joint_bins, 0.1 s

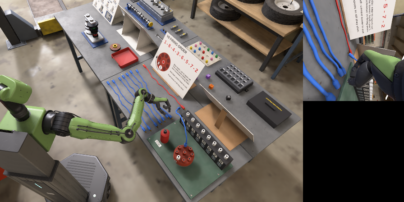R joints 11 61 87 -93 23, 388 -680 877, -52 -52 -68, 66 -74 7, 13, tips 15 27 124, 16 66 125, 6 44 74, -10 41 66. Torso joints 599. Base. Camera -418 -684 2113, 58 8 -81, 14 -99 0

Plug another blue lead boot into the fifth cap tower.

113 136 132 136 154 4 128 130 127 128 126 127 128 128 128 128 128 128 128 128 128 128
